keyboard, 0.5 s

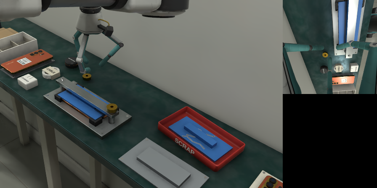R -121 554 873, -1 100 -1, -97 -1 -24, 43, tips 0 -28 168, 24 14 168, -24 14 168. Base. Camera 623, 3 58 81, 100 -6 0

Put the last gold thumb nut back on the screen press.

> a20 f42 w45 q39 x1
